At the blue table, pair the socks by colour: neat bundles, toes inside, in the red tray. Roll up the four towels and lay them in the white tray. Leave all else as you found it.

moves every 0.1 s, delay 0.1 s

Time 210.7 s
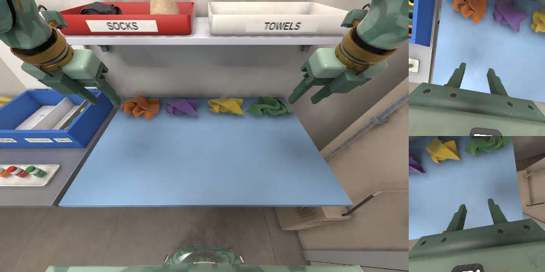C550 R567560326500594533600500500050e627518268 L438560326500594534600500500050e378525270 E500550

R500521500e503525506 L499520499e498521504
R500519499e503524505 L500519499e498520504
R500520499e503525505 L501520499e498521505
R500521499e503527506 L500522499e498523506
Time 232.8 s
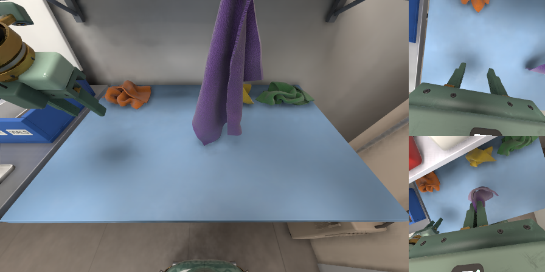C550 R514504316500593538599507485003e577484276 L438556311500594535600500500050e375523261 E500550

hold
hold
hold
hold
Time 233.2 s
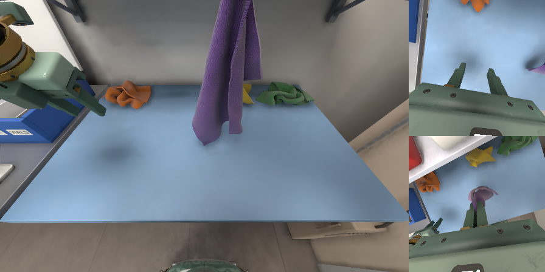C550 R514504316500593538599507485003e577484276 L438556311500594535600500500050e375523261 E500550

hold
hold
hold
hold
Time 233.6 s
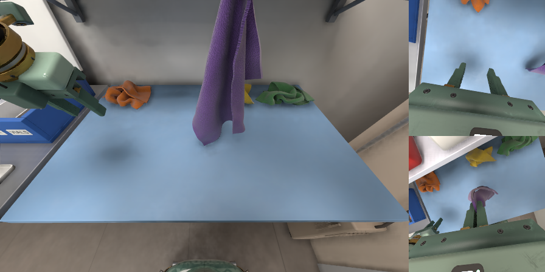C550 R514504316500593538599507485003e577484276 L438556311500594535600500500050e375523261 E500550

hold
hold
hold
hold
hold
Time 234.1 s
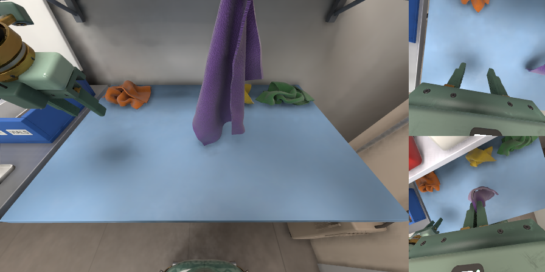C550 R514504316500593538599507485003e577484276 L438556311500594535600500500050e375523261 E500550

hold
hold
hold
hold
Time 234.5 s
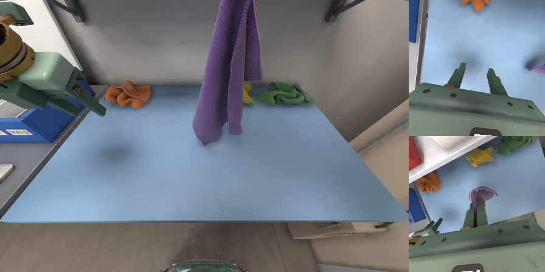C550 R514504316500593538599507485003e577484276 L438556311500594535600500500050e375523261 E500550

hold
hold
hold
hold
hold
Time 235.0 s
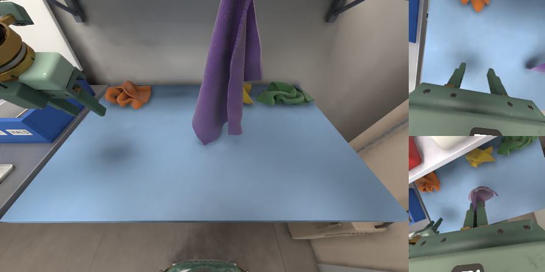C550 R514504316500593538599507485003e577484276 L438556311500594535600500500050e375523261 E500550

hold
hold
hold
hold
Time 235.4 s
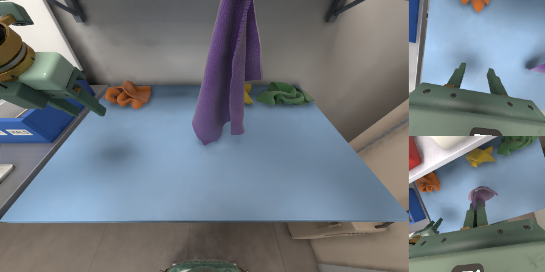C550 R514504316500593538599507485003e577484276 L438556311500594535600500500050e375523261 E500550

hold
hold
hold
hold
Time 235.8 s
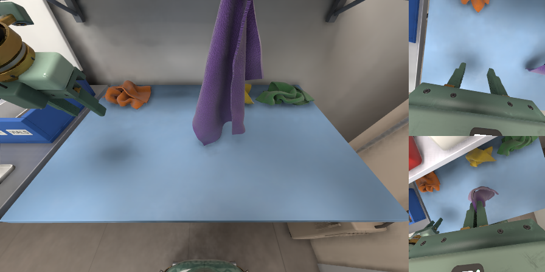C550 R514504316500593538599507485003e577484276 L438556311500594535600500500050e375523261 E500550

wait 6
R501499499499508502500 L503498499497496496500
R503498499498515504500 L507496498495492492500
R503498499498517505500 L508496498494491490500
R503498499498517505500 L508496498494491489500
